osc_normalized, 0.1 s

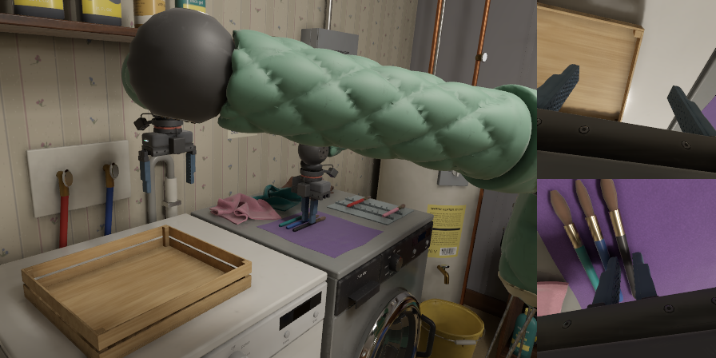R 699 6 28, 0 0 -100, -100 1 0, 17. L 819 414 187, 0 0 -100, 0 -100 0, 110. Base. Camera 35 944 449, 64 -72 -26, -74 -67 4

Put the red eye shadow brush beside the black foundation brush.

[-0.002, 0.000, 0.026, 0.000, 0.000, 0.000, 0.70, 0.000, 0.000, 0.000, 0.000, 0.000, 0.000, -1.00, 0.000, 0.000, 0.000]
